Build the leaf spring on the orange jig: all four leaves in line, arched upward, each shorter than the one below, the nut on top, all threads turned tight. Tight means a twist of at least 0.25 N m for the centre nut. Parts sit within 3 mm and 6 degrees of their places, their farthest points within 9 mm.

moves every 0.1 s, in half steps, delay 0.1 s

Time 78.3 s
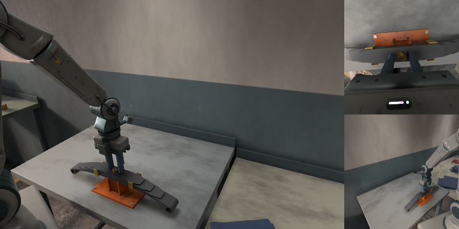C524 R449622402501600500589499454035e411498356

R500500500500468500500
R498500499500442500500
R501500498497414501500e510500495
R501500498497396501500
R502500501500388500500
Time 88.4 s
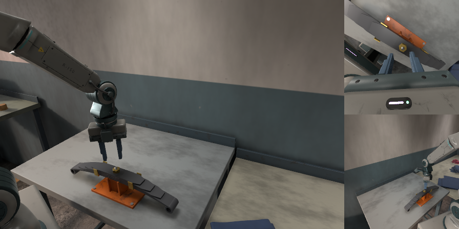C524 R448614402500600499598500521039e407497352

R502540501
R502526501
R500516500
R500510500
hold
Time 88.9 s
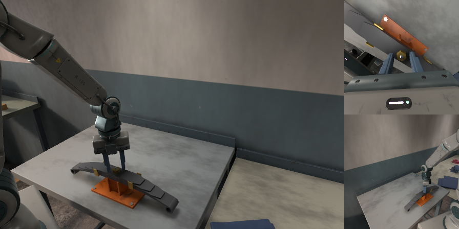C524 R449622402500600499597500523039e412498356

hold
R500500500501500498462
hold
hold
hold
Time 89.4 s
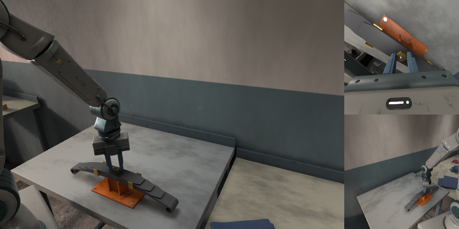C524 R449623402501600500597499523025e412498356

R500500500500504500500
R500500500500522500500e505500496
R500500500502544501500
R501500498502554501500
R500500500500552500500
R500500500500546500500
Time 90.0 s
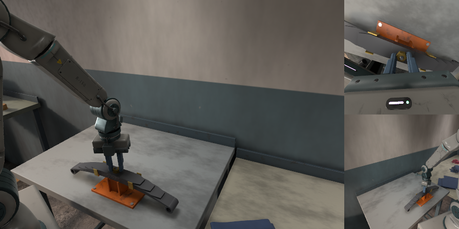C524 R449623402500600500599500489024e412498356

R500500500500538500500
R498500499500522500500
hold
R498500499500502500500
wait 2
R498500499500520500500
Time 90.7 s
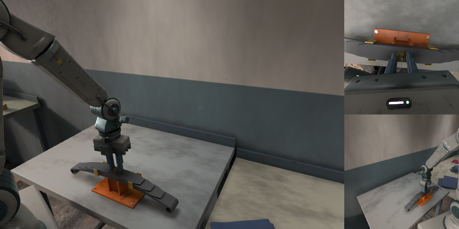C524 R449623402500600500596500471022e412498356

R498500499500538500500
R498500499500538500500
R498500499500530500500
R498500499500526500500e486500512
R497500501500526500500
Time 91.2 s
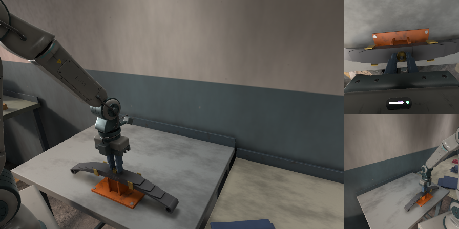C524 R449623402500600500587500451022e411498357

R497500501500524500500
hold
hold
hold
R497500501500506500523
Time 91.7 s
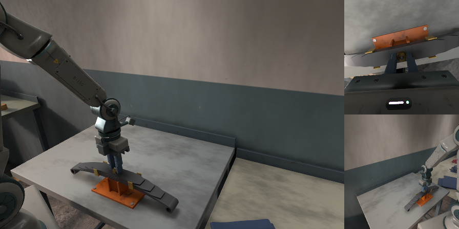C524 R449623402501600500581499442022e408498359

hold
hold
hold
R501496498
R500488500
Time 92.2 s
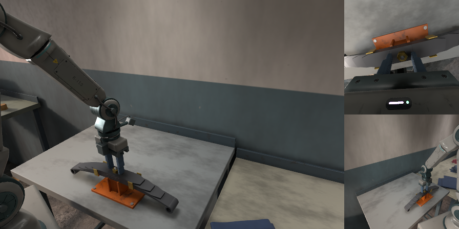C524 R449623402501600500580499440045e408498359

R500476500
R500464500e476494481
R498456499502500501525e471492475
R497462498e477494479
R499474497e485496486
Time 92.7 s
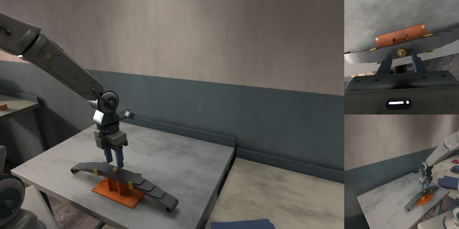C524 R448614402500600500580500440070e402497354

R501484498e491500492
R498486499498500499500e491500492
R498486499e491500492
R498486499e491498492
R499486497e490498494
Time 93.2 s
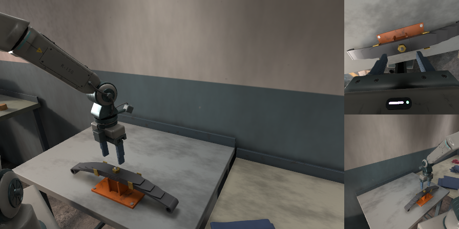C524 R448610402501600500580499440070e400496352

R499484497e490498494
R497484498e488500497
R498486496499500502500e476502509
R499486497e464504521
R499482497
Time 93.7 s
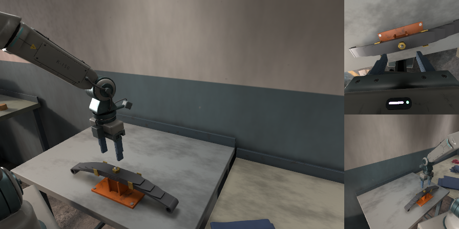C524 R448606401500600500580500440070e394496353

R494464494
R489448491
R490452494
R494470494
R500486496
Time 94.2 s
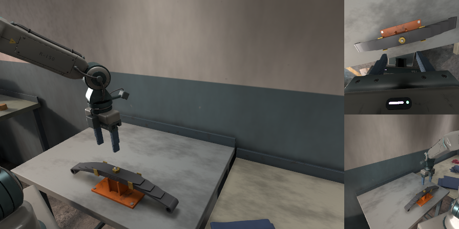C524 R446596400500600500580499440070e379499358

R500496500500500500500
R500500500
hold
hold
hold
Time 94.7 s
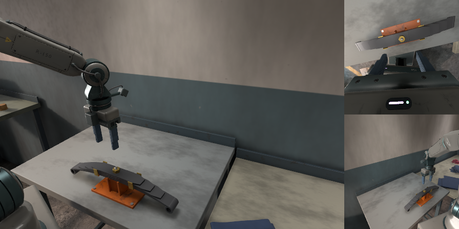C524 R446595399500600500580500440070e378499358

hold
hold
hold
hold
hold
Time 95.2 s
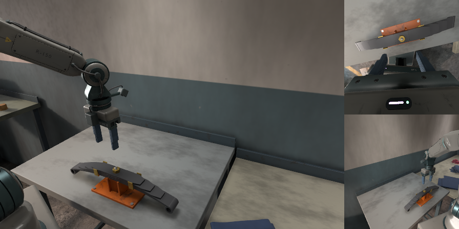C524 R446595399500600500580500440070e378499358

hold
hold
hold
hold
hold
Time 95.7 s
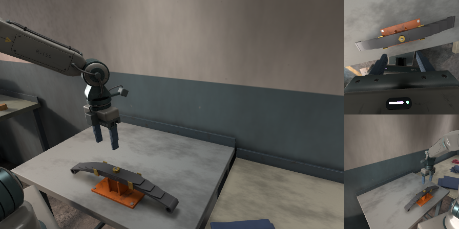C524 R446595399500600500580500440070e378499358

done
